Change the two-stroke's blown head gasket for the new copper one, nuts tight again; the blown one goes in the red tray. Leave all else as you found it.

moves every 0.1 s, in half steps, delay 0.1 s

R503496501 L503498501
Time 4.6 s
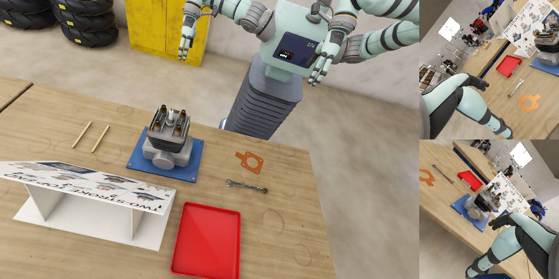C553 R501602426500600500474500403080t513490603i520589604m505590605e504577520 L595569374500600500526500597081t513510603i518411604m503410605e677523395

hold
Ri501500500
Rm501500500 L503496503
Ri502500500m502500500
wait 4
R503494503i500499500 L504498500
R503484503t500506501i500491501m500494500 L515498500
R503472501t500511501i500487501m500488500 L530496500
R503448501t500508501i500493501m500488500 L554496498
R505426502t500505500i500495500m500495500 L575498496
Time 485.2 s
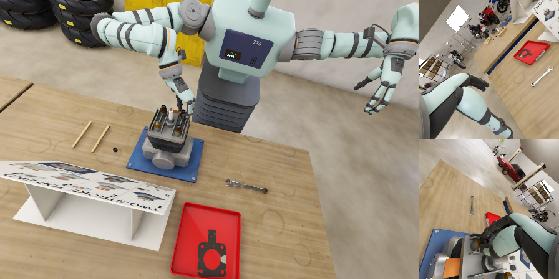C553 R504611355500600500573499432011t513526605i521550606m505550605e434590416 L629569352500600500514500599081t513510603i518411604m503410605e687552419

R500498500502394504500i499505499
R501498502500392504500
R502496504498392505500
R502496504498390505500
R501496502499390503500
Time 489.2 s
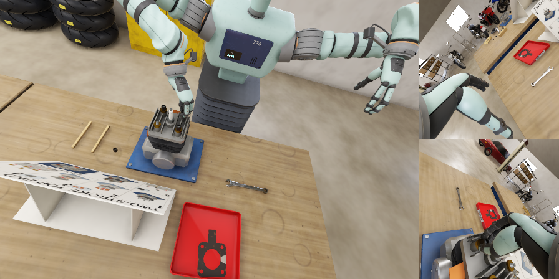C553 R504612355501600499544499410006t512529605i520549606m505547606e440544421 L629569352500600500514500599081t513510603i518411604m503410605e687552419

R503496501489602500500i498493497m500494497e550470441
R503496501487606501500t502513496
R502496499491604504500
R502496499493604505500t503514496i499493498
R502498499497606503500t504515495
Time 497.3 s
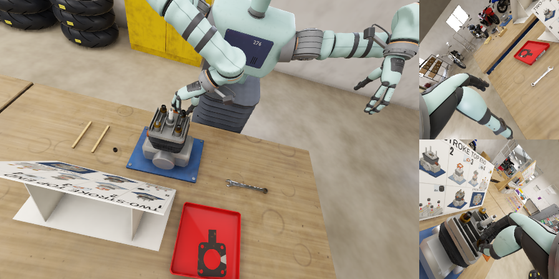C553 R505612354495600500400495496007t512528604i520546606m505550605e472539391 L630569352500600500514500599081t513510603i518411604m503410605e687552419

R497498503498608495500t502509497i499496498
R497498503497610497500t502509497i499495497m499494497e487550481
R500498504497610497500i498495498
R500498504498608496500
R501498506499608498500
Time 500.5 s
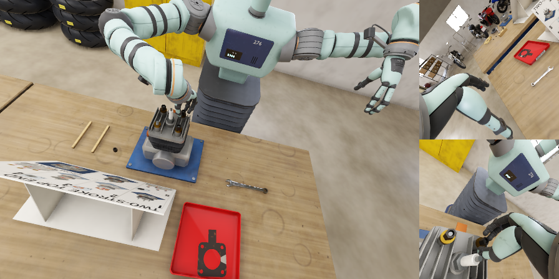C553 R505612355498600497563504578022t513522604i520557605m505557605e450576393 L630569352500600500514500599081t513510603i518411604m503410605e687552419

hold
hold
R499496503502470499500t500504501i500496501m500495500
R499496503502442499500
R501496502502436499500t500504500i500495500m500495500
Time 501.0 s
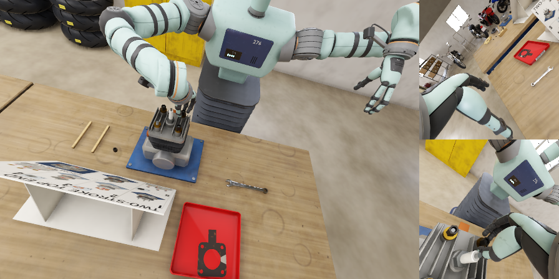C553 R504612355498600497550503587019t513523605i520555606m505555606e452574392 L629569352500600500514500599081t513510603i518411604m503410605e687552419

R501496502502442499500t500506500i500493500m500494500
R499496503502464499500t500506500i500493500m500495500
Rt500505500i500495500m500499500
R496498502498500501500t500503499i499496499m500497499
R498500501498504501500t500507497i498495498m500496498
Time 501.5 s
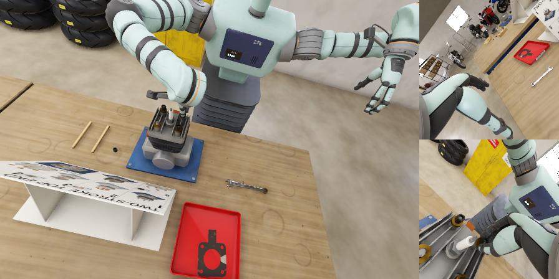C553 R505612355500600498518502598009t513528605i521549607m506550606e458566388 L630569352500600500514500599081t513510603i518411604m503410605e687552419

R498500501498516501500t501509497i498495498m500494498
R498498501498532501500t501510497i498494498m499493497
R498500501496562502500t502510497
R499500503496592502500t502511496i499493497m499492496
R499498503498606501500
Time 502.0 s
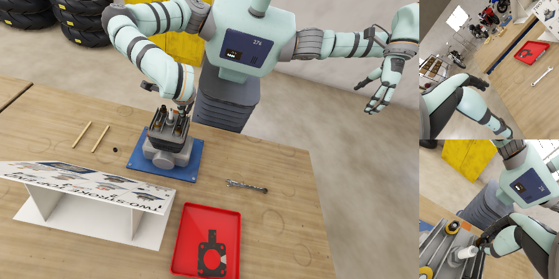C553 R505612355497600497560505580006t511530604i520548606m505550606e451575393 L630569352500600500514500599081t513510603i518411604m503410605e687552419

R498498501500600500500t504511497e455562546
R497496503499562498500t506510497
R497496503499522498500
Rt509510497
hold
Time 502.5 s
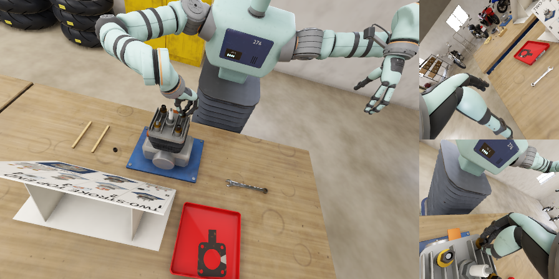C553 R505612355496600498590505543005t508531604i521547605m505550606e445583399 L630569352500600500514500599081t513510603i518411604m503410605e687552419

Rt507507498i498496499m500495498
Rt502502499i499499499m500498499
Rt500499500i500501500m500501500
R499496503500498500500t500499500i500501500
Rt501498500i500502500m500502500
R499494503500498500500t501497500i500502500m500503500
R499490503t502494501i500507500m500506500
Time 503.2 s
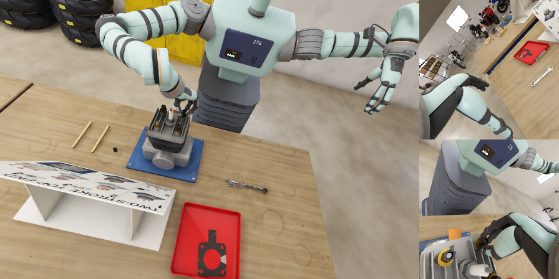C553 R504612355496600498590504544009t507528604i521550605m505551606e445583399 L629569352500600500514500599081t513510603i518411604m503410605e687552419

R499484503498498501500t503493501i499507500
R499478503t504495501i499505500
R501472502502498499500t503498500
R499468503503498497500
R495460502502500495500t501500500
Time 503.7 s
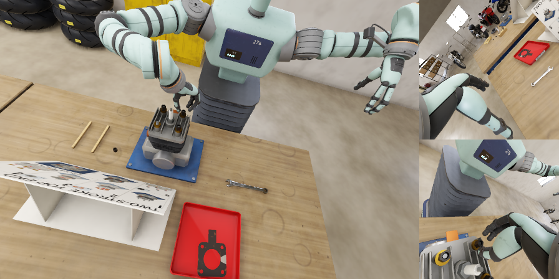C553 R504606355496600499589504546022t511522604i520557605m505557606e445580398 L629569352500600500514500599081t513510603i518411604m503410605e687552419

R487452501502502495500t501500500
R466466497502506495500
R440484493501508497500
R415494491500512500500
R397498489500516500500
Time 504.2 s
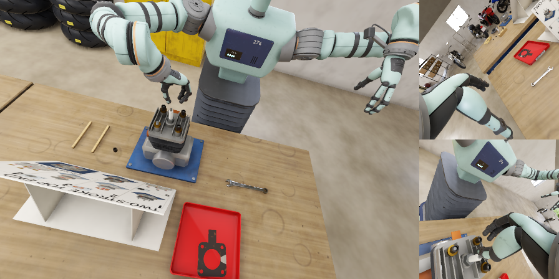C553 R495599353500600500591500542022t512522604i520557606m505557606e443575401 L630569352500600500514500599081t513510603i518411604m503410605e687552419

R388500488500516500500
R385502487501516502500
R385510487499518503500
R387522486499520503500
R399544488499522503500
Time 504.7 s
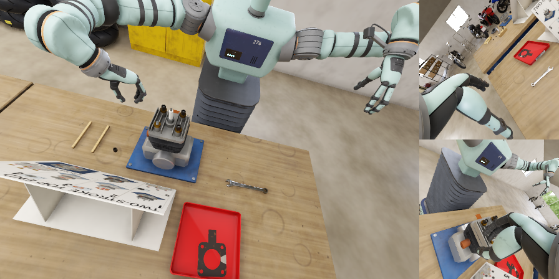C553 R463601349501600500597499526022t512522604i520557606m505557606e437571410 L629569352500600500514500599081t513510603i518411604m503410605e687552419

R415564490499522503500
R440588493501520502500
R468606497501520502500
R487612501499518503500
R497614503499516503500
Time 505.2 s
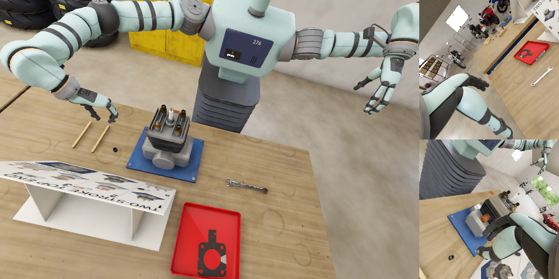C553 R446624346501600501600499506022t512522604i520557606m505557606e435579412 L629569352500600500514500599081t513510603i518411604m503410605e687552419

R502614504498514501500
R503612501498510501500
R503600501498506501500
R501586502
R501562502
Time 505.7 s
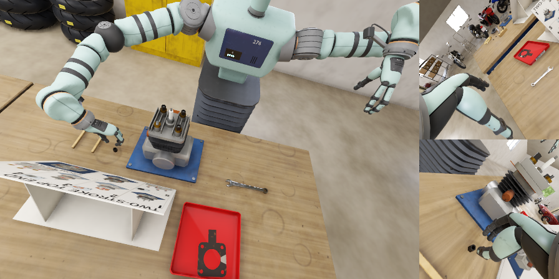C553 R446655346501600501600499496022t512522604i520557606m505557606e437595413 L629569352500600500514500599081t513510603i518411604m503410605e687552419

R502540504
R502526504
R501518502
R501508502
hold
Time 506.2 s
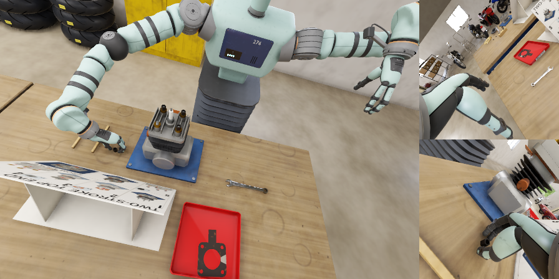C553 R446665346500600500600500496022t512522604i520557605m505557605e440601411 L629569352500600500514500599081t513510603i518411604m503410605e687552419

hold
R502498499500498500500m501500500
R503498497
hold
hold
hold
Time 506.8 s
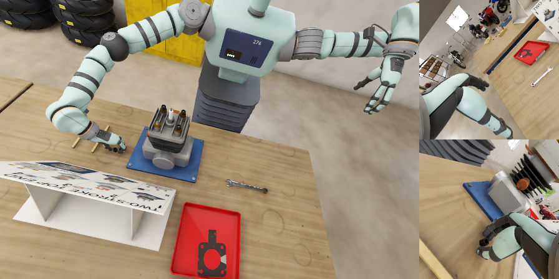C553 R446665345500600500600500497022t513522604i520557605m506556605e440601410 L629569352500600500514500599081t513510603i518411604m503410605e687552419

R501500502500498500500t500505500i500494500m500495500
hold
R501500502i500494500m499495500
Rt500505500i499493500m499494500
Rt500504500i499493500m500495500
Rt500504500i499492499m500494500
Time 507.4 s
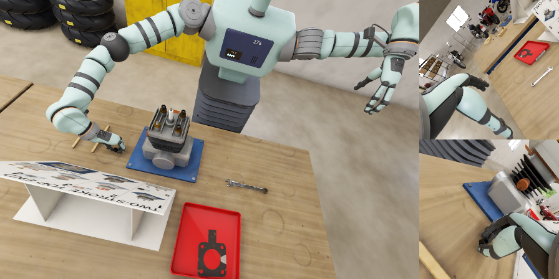C553 R446665345500600500600500498011t513527605i521552606m505550606e441601409 L630569352500600500514500599081t513510603i518411604m503410605e687552419

Rt500501500i500495499m500498500
Rt500505498i499495498m500498498
R499498503t501510497i499494498m500497498
R499494503t501513495i498492497m500496497
R499486503t502512496
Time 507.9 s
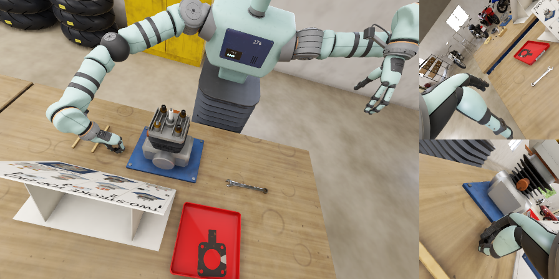C553 R446665345500600500600500498007t512528605i521548606m505547605e440601409 L630569352500600500514500599081t513510603i518411604m503410605e687552419

R501478502m499495498
R501472502
R501466502
R502446504500498500500
R502426504500492500500
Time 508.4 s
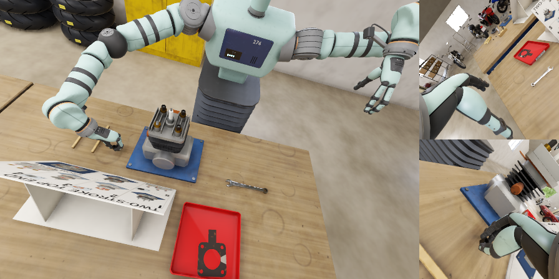C553 R446659345500600500600500498005t513530604i521548606m505546605e439598411 L629569352500600500514500599081t513510603i518411604m503410605e687552419

R501422502500470500500
R501424502500444500500
R503430501502422499500
R503432501502406499500
R504430500501400502500
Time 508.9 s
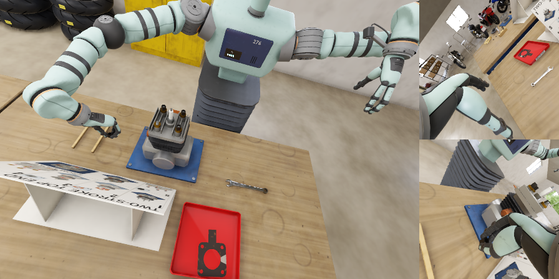C553 R446638345500600500589500546005t513530604i521548606m505546605e444582399 L629569352500600500514500599081t513510603i518411604m503410605e687552419

R504430500501398502500
R503430503501398502500
R502430504501398502500
R500432504503398501500
R500432504503398501500
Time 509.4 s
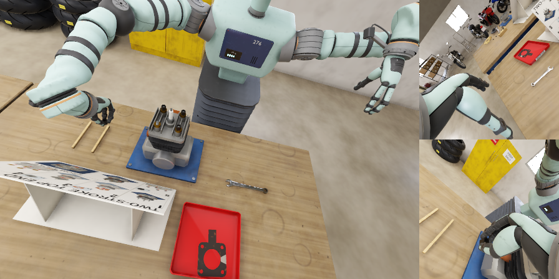C553 R446620345500600499512501599005t513530604i521548606m505546605e454561392 L629569352500600500514500599081t513510603i518411604m503410605e687552419

R503434503503398501500
R505438502501398502500e498438529
R512444501500400500500e487452536
R520454500502400499500
R530464500502400499500
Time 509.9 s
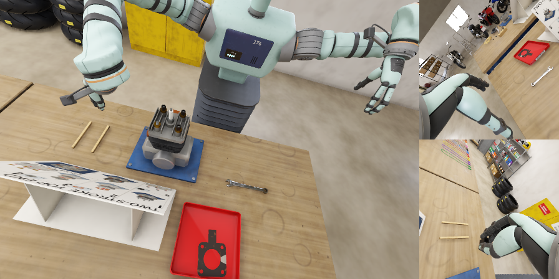C553 R448605345500600500431500572005t513530604i521548606m505546605e453547400 L630569352500600500514500599081t513510603i518411604m503410605e687552419

R539472498500402500500t500511497i498492497
R547482497500402500500
R556490497499400498500
R561494495499402498500
R561498495501402497500
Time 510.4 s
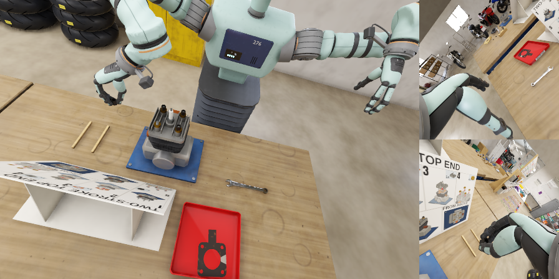C553 R461599344499600500404499474004t512530604i521548606m505546605e445541414 L630569352500600500514500599081t513510603i518411604m503410605e687552419

R561498495501400497500
R564498496501400497500
R561498495501404497500
R557498495500408496500
R547500497500422496500
